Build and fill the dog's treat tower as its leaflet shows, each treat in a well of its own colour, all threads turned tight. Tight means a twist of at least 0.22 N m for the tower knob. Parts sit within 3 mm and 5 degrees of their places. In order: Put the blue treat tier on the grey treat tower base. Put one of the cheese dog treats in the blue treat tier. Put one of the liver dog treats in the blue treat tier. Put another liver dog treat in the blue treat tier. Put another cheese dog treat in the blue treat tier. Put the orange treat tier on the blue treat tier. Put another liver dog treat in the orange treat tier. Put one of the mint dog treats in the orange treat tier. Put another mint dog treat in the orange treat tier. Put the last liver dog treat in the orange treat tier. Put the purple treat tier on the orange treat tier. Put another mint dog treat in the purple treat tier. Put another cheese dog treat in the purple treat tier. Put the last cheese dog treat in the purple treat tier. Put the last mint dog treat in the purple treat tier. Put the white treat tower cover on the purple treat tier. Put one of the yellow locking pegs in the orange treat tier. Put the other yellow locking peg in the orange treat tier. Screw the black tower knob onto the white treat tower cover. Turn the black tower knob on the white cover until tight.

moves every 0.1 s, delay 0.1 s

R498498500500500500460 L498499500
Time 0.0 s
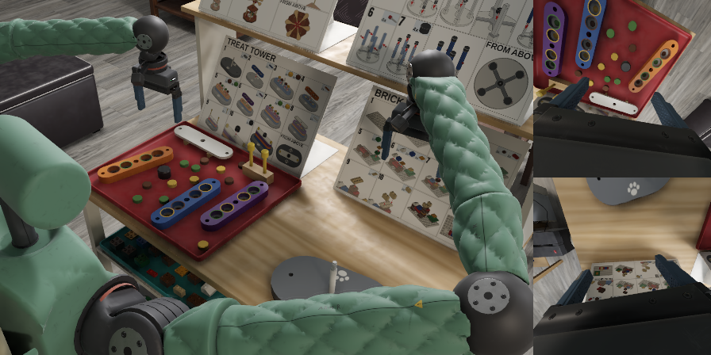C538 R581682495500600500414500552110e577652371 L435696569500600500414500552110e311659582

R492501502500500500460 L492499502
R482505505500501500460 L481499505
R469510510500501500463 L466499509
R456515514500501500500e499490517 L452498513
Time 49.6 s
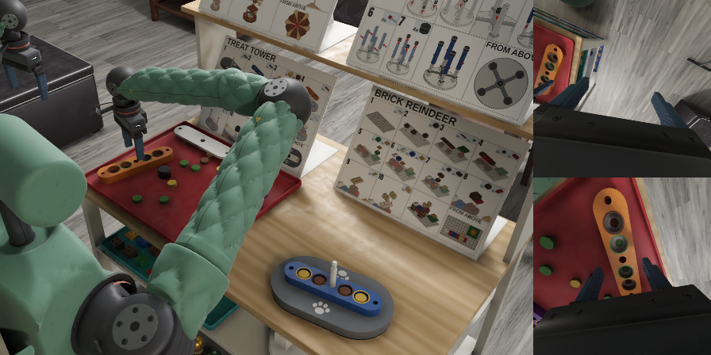C538 R411735582500600500442500581068e513655510 L343696596500600500414500552110e243695542

R500518499
R500522499
R500519499
R500510499
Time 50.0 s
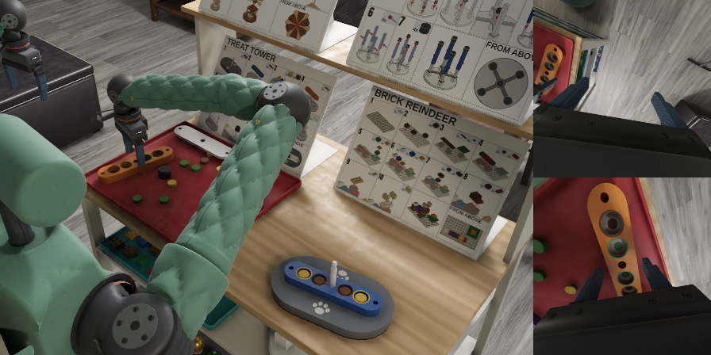C538 R411741582500600500442500581068e513658511 L342696596500600500414500552110e243695542

hold
hold
R501498499500500500472
R501499499
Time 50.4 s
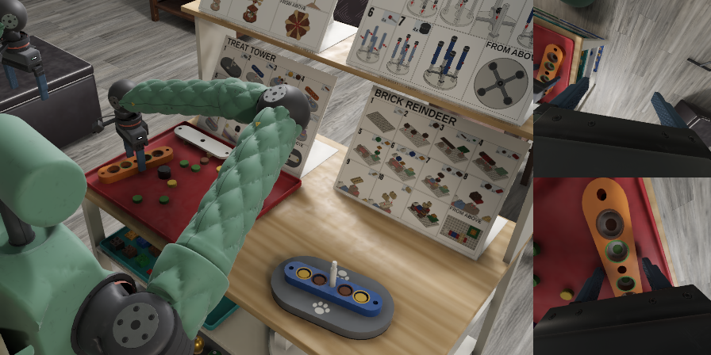C538 R411744582500600500442500581068e513660512 L342696596500600500414500552110e243695542

hold
hold
hold
hold
hold
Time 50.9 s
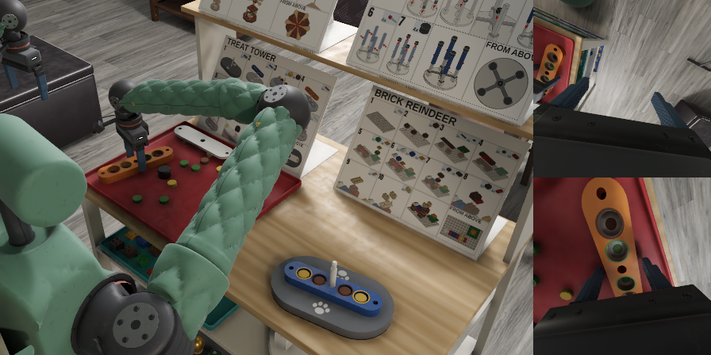C538 R411745582500600500442500581068e513660512 L342696596500600500414500552110e243695542

hold
hold
hold
R501487498
R503475496500501500500
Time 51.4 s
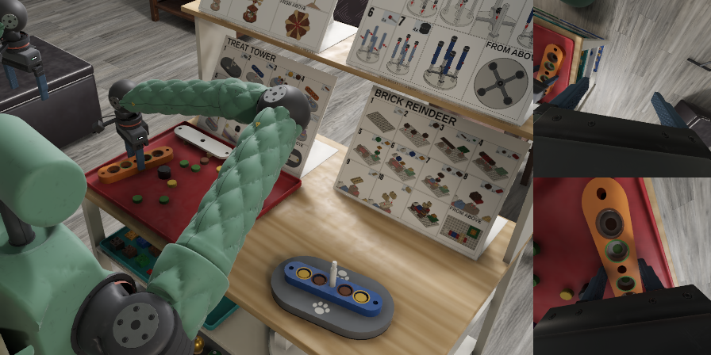C538 R411744582500600500442500581054e513660512 L342696596500600500414500552110e243695542

R511465489500503500500e508484489
R521462479500505500500e517480482
R531466470500508500500e528481474
R537478464500509500500e533487472
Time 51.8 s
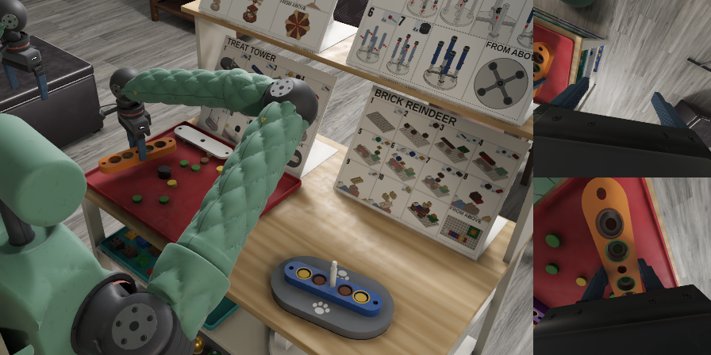C538 R416732578500600500445500584054e518652506 L342696596500600500414500552110e243695542

R540487462500510500500e536491469
R542490461499510500500e536491467
R541492460499511500500e535494466
R541491460500511500500e535494463
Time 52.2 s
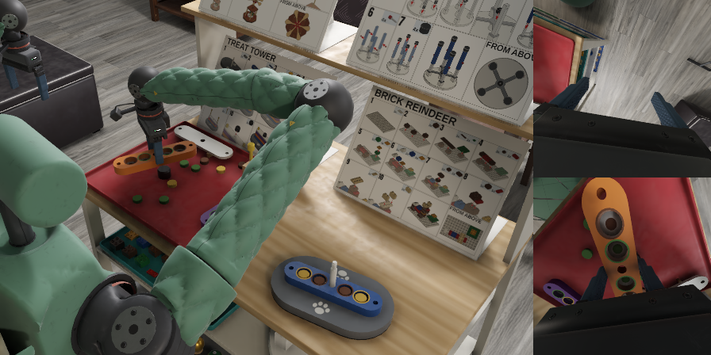C538 R432726562500600500457500591054e534646491 L343696596500600500414500552110e243695542

R541491460500510500500e534496461
R541491461499510500500e532497460
R541492461499510500500e530498459
R541492460499511500500e531500456
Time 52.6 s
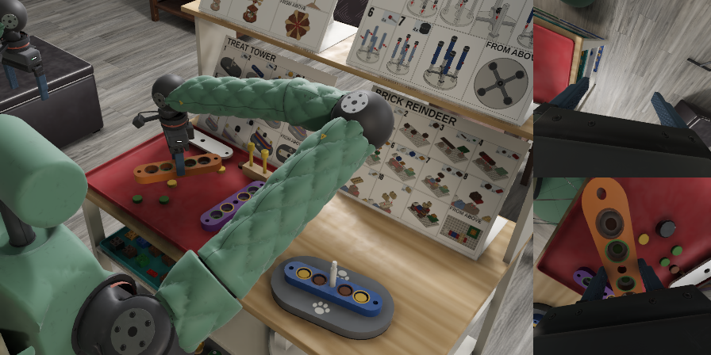C538 R450722546500600501472499596054e550642472 L342696595500600500414500552110e243695541

R541491460500511500500e530501453
R541492461500510500500e527503453
R541492461499510500500e526505451
R542492460499510500500e525507448
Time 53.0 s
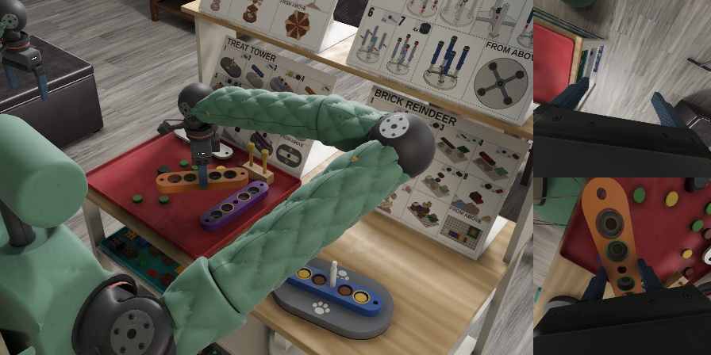C538 R467719530500600501487499599054e563642451 L343696596500600500414500552110e243695541

R541492461500510499500e523509447
R541491461500511499500e520510446
R541491460499511500500e519513443
R542491460499510500500e517516441
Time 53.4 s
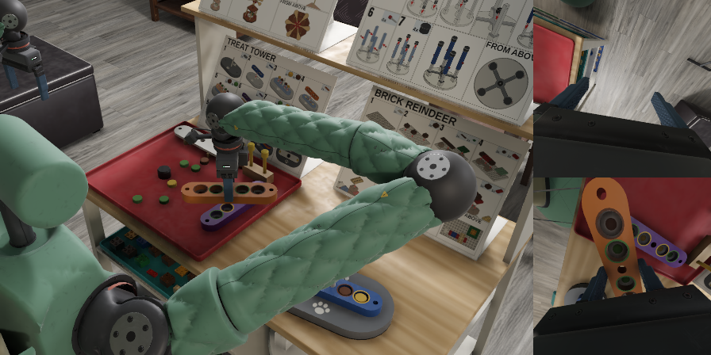C538 R484717514500600501502499600054e574645426 L343696596500600500414500552110e243695541

R541492460500510500500e515520441
R541491461500510500500e511521443
R541491461499511500500e509523443
R541492462499511499500e507526444
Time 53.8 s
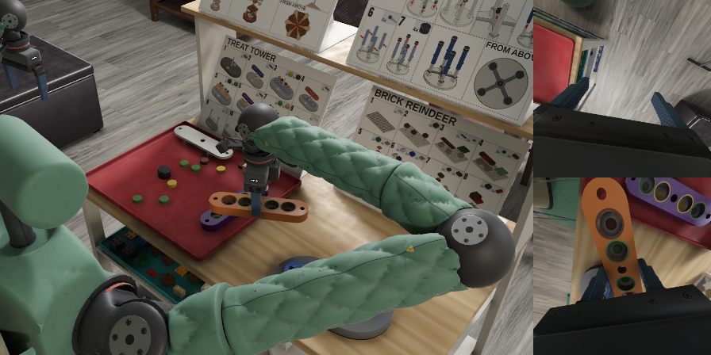C538 R502713497500600501517499598054e581653398 L343696596500600500414500552110e243695541

R542493461500510499500e504530443
R542493460500510500500e501533444
R541494460499511500500e499534448
R542496460499511500500e497538449
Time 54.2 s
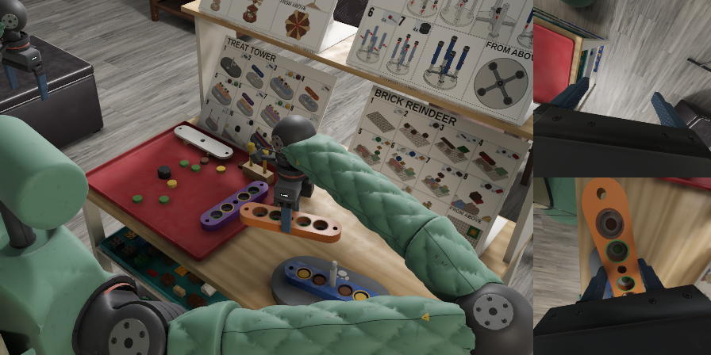C538 R519711481500600501532500595054e583666372 L342696596500600500414500552110e243695541

R540500463500510499500e495539454
R537504466500509499500e493536459
R527508474499507500500e495530471
R517510484499504500500e497520484
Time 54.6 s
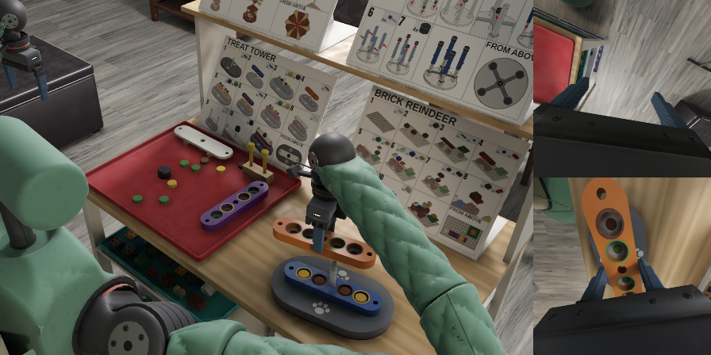C538 R536711466500600501546500589054e580683351 L343696595500600500414500552110e243695541

R508508493e499509496
hold
hold
hold
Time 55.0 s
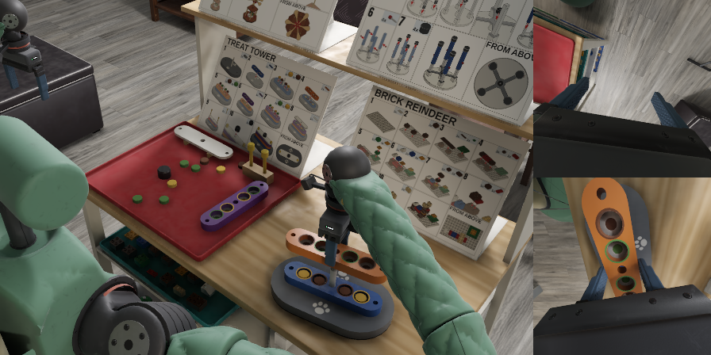C538 R540714462500600499549501587054e579689346 L343696596500600500414500552110e243695541

hold
hold
R500508499
R500518499
R500524498
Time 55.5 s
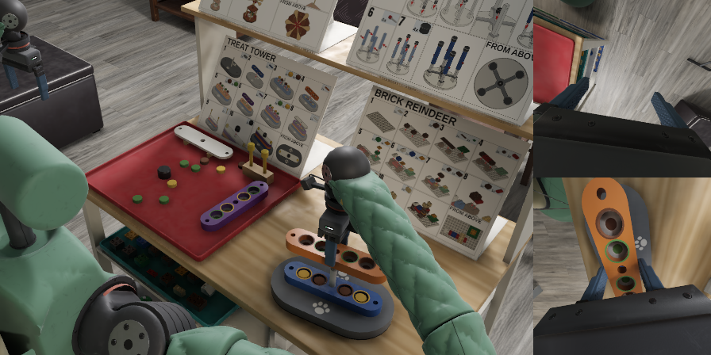C538 R540716462500600500549500587054e579689346 L343696596500600500414500552110e243695541

R500526498
R499527498
R499526499
R500520500
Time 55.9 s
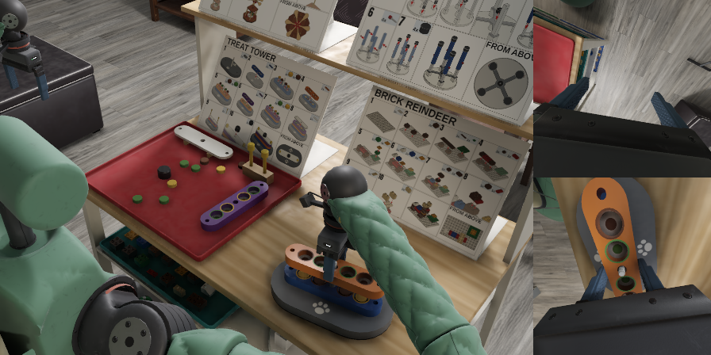C538 R540727462500600499549501587054e579693344 L343696595500600500414500552110e243695541

R500513499
R500506499
hold
hold
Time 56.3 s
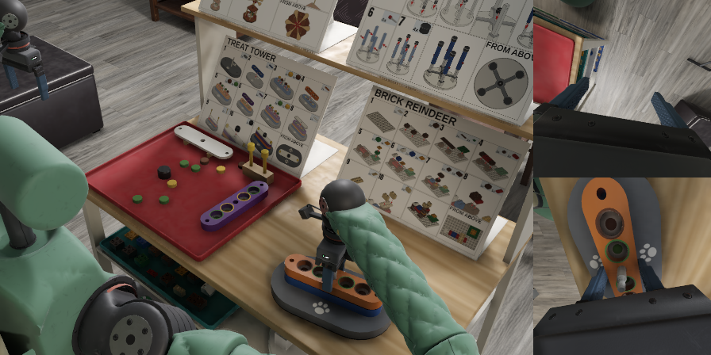C538 R540734462500600500549501587054e579695343 L343696596500600500414500552110e243695541

hold
R500499499501501500510
R500499499501501500509
R500499499500500500500
hold
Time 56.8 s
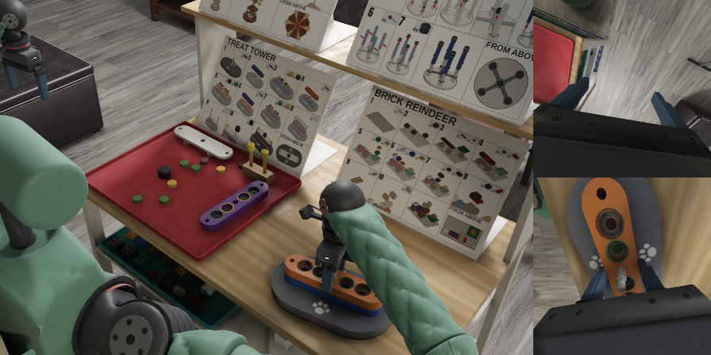C538 R540734462500600500550500587054e578696343 L343696596500600500414500552110e243695541

hold
hold
R499494500
R498486501500499500500e502490508
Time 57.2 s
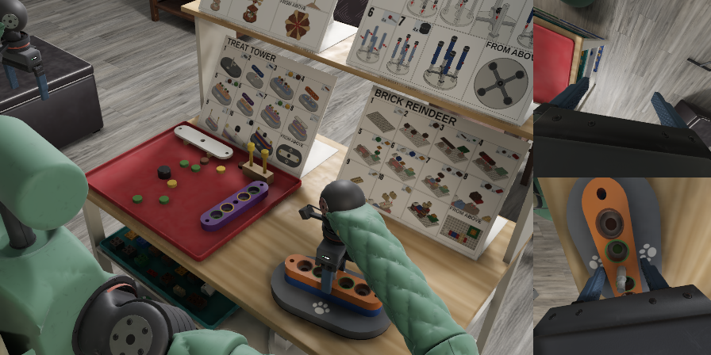C538 R540734462500600500549500587063e579695343 L343696596500600500414500552110e243695541

R492481511500497500500e506478519
R483482526500494500500e511465536
R475487539500492500500e513456553
R470493546500491500500e512454562
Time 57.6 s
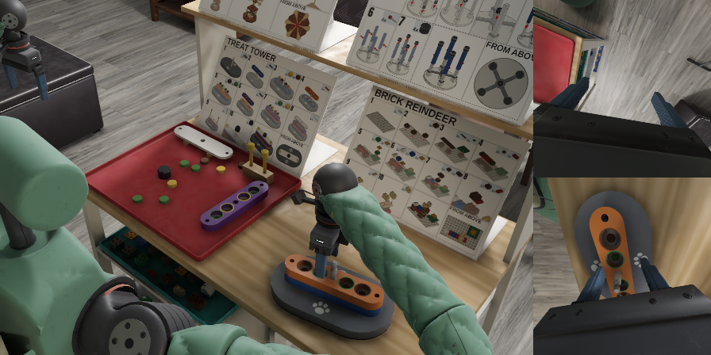C538 R535727469500600500544500590063e581687350 L343696595499600500414500551110e243695541

R469497547500490500500e509458566
R468499548501489500500e505462570
R469501548501489500471e502467569
R469502547501490501500e498472569
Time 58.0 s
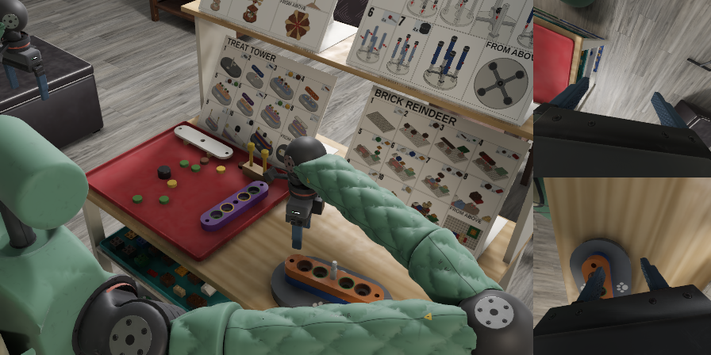C538 R522726490501600499530501595063e584669377 L343696596500600500414500552110e243695541

R469503548501490501500e495476570
R469503548501489500500e493480569
R469504548501489500500e490484568
R470503547501490501500e487488566
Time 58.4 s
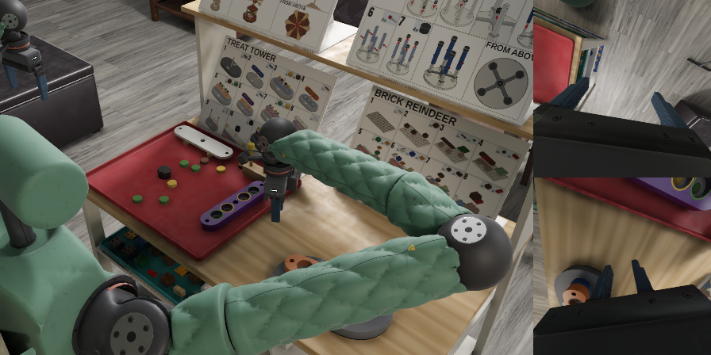C538 R509728511501600499515501599034e582658406 L342696596500600500414500552110e243695541

R470503547501490501500e485492564
R469503548501490500500e482494566
R469503549501489500500e480497564
R469503549501489500500e478499562
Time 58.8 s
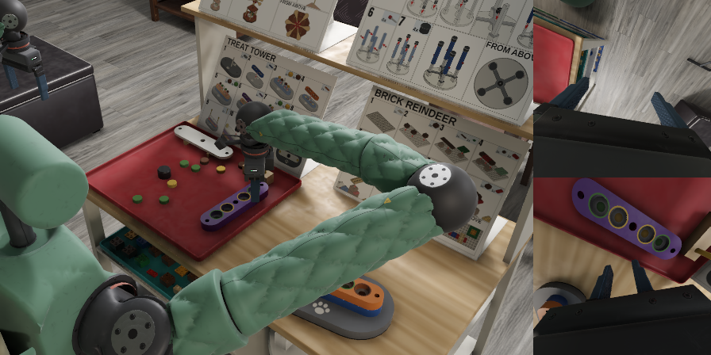C538 R496730531501600499500501600034e576653432 L342696596500600500414500552110e243695541

R470503547501490501500e477502558
R470503547501490501500e475504557
R470502548501490500500e473506556
R470503548501490500500e470508555
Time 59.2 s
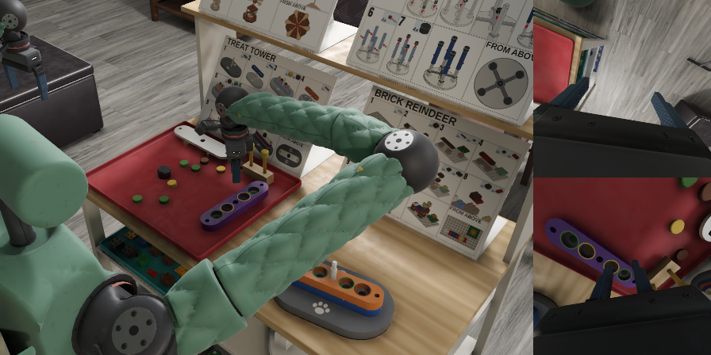C538 R482732552500600499485501599034e566652456 L342696596500600500414500552110e243695541

R470504547501490500500e469509552
R470504547501489500500e468511550
R470504546501489500500e467513549
R472506545501490500500e466515546
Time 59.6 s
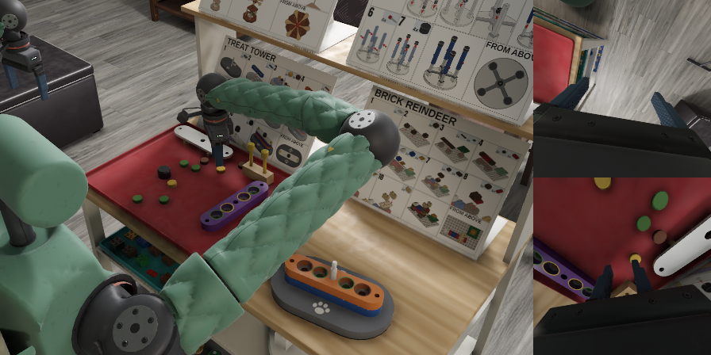C538 R469734573500600499470501595034e553654477 L342696596500600500414500552110e243695541

R476507538501492500500e470515539
R484507527501494501500e478514528
R492505514e487511518
R498502505501499500500
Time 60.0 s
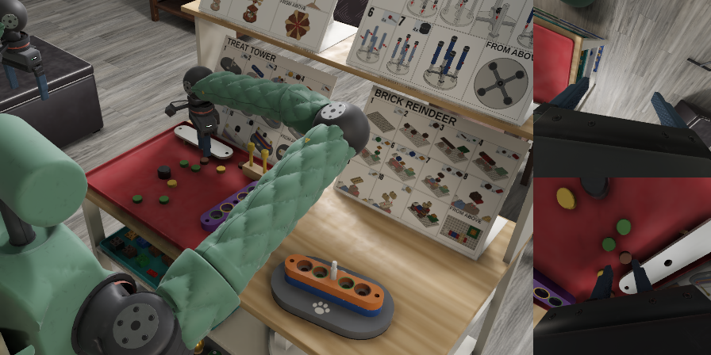C538 R460737587500600499460501592034e541658492 L342696596500600500414500552110e243695542

hold
hold
hold
R500507499
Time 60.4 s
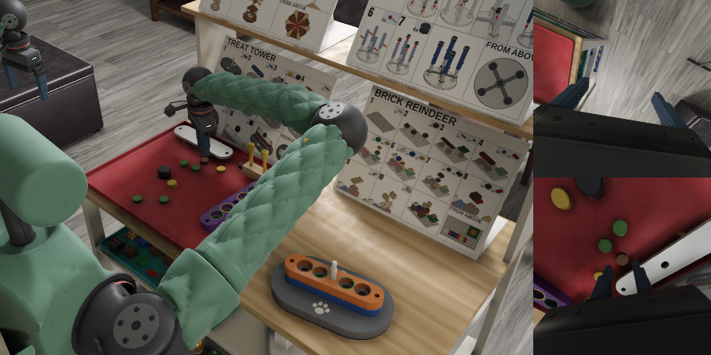C538 R459738588500600500459500591034e540659493 L342696596500600500414500552110e243695541

R500515498
R500518498
R500515499
R500508499
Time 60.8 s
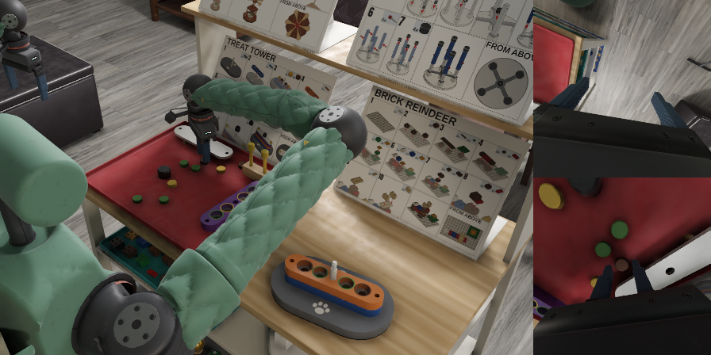C538 R459744588500600500460500591034e541662494 L342696596500600500414500552110e243695541

hold
hold
R501499498500500500485
hold
hold
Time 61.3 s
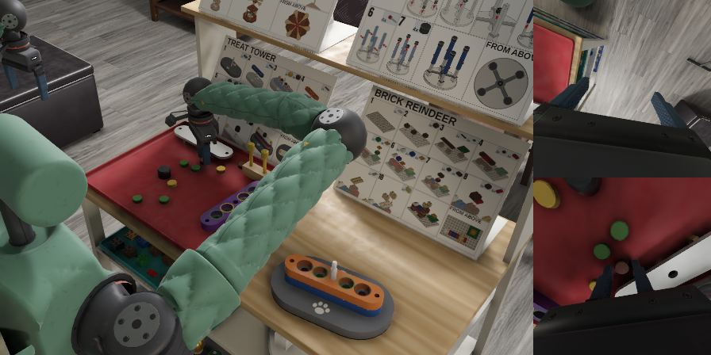C538 R459746588500600500460500591034e541663494 L342696596500600500414500552110e243695541

R500498499
hold
hold
R500498499500500500494
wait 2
R501499498
hold
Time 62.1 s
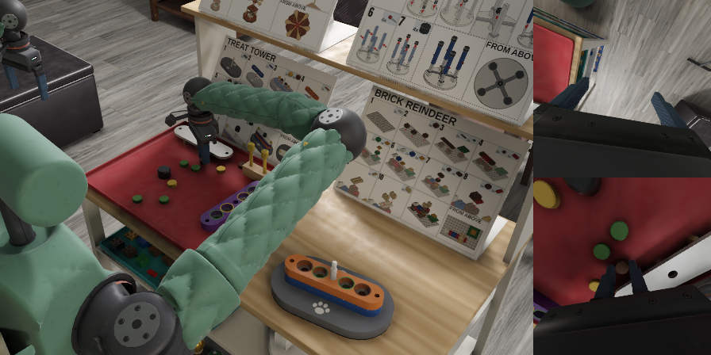C538 R459746588500600500460500591025e541663495 L342696596500600500414500552110e243695541

hold
hold
R501487498
R503475494
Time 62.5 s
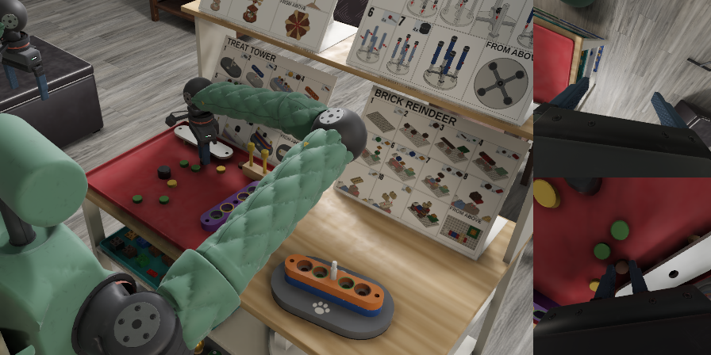C538 R459745588500600500460500591025e541663494 L342696596500600500414500552110e243695541

R512467482
R521466469e518484474
R528470460e525485466
R531476455e528490462
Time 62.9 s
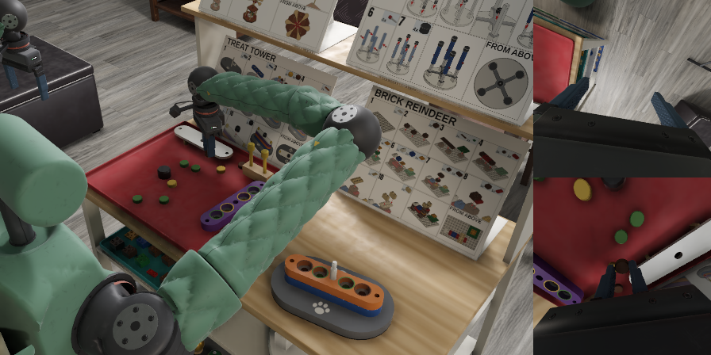C538 R466732579500600500460500591025e546657486 L343696596500600500414500552110e243695541

R532482454e529494460
R533486453e529497458
R532488453e528499457
R534489451e528501454
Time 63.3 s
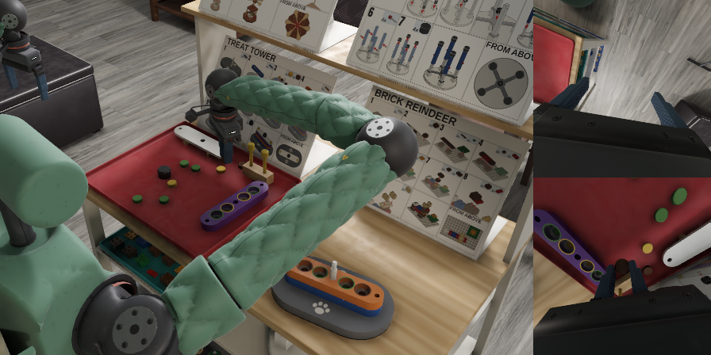C538 R479726560500600500459500591025e559652467 L342696596500600500414500552110e243695541

R533490452e525503454
R533490452e524505452
R533491451e523507450
R533490452e521507449
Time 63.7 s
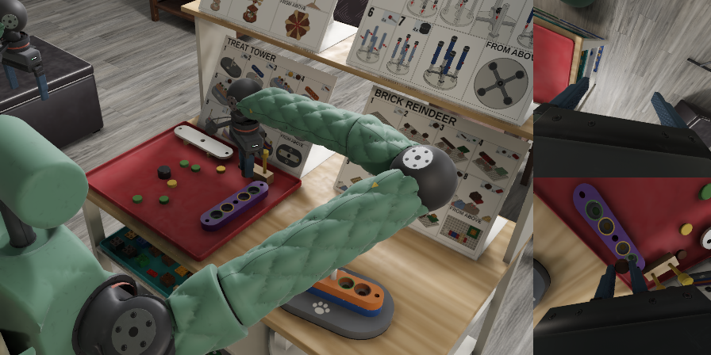C538 R493722540500600500459500591025e571653445 L342696596500600500414500552110e243695541

R534490452499501500500e519509447
R533490453e516511447
R533490453e514513446
R533491453e513515444
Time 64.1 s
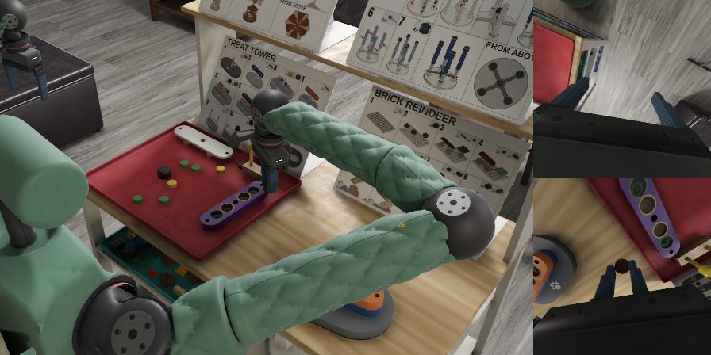C538 R507718520500600500460500592025e580656420 L342696596500600500414500552110e243695541

R533491452e510517444
R533491452e508520443
R534490452e505522443
R534490452e502522442
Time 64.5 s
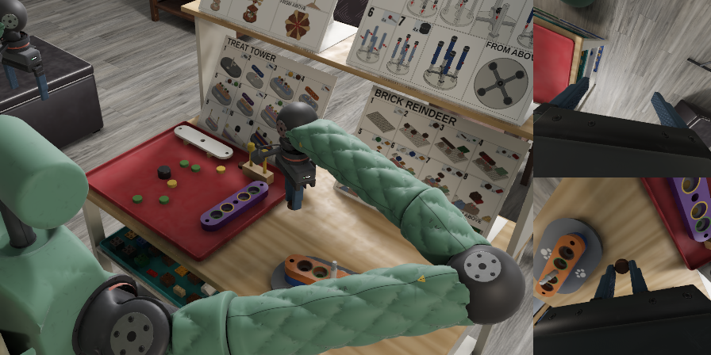C538 R521714500500600500460500592025e584663394 L342696596500600500414500552110e243695541

R534491451e499525443
R534492451e497529445
R535494451e494531447
R535497451500501500500
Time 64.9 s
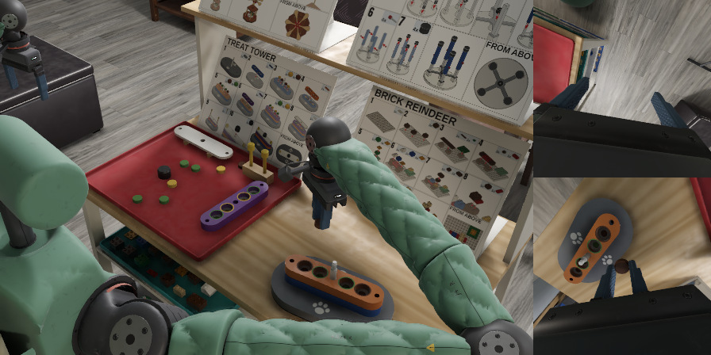C538 R536711480500600500460500592025e584675368 L342696596500600500414500552110e243695541

R534502451
R534507452
R530518458
R524528467
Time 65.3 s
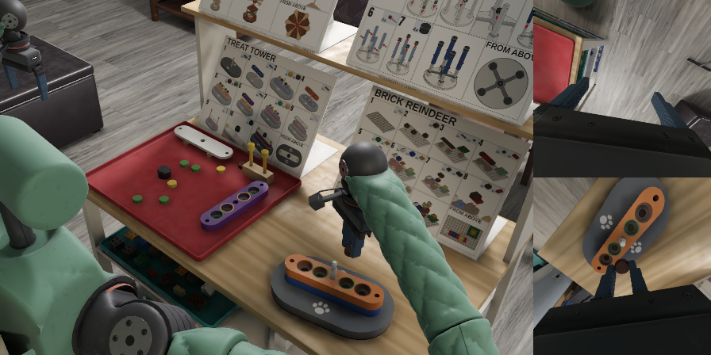C538 R550713461499600501461499592025e579691345 L343696595500600500414500552110e243695541

R515529479
R506522490
R501511497
R500503499
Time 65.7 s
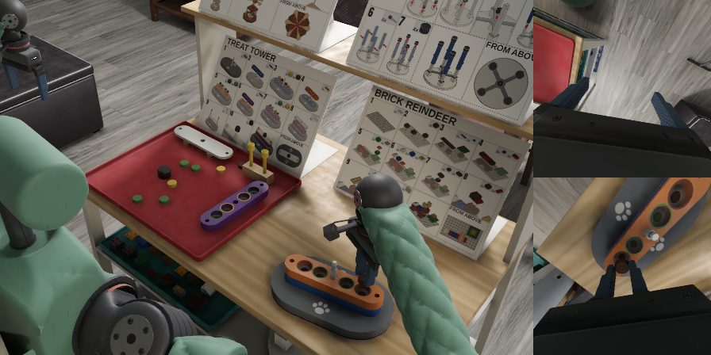C538 R555724453500600500461500592025e574702333 L343696595500600500414500552110e243695541

hold
hold
R500506499
R501513500
R500515500
